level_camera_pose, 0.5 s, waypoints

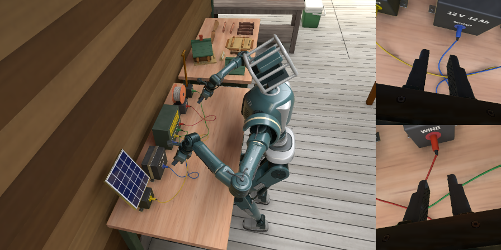R -27 1190 1477, -52 84 12, 24 1 97, 27. L -169 1113 896, -50 85 12, 25 1 97, 27. Base. Camera 1298, -6 69 72, 100 9 0
R493797619448584512524501597027 L458778474450585512525501597027 B500500500

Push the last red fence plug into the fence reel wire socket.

R495797619448585512524501597027
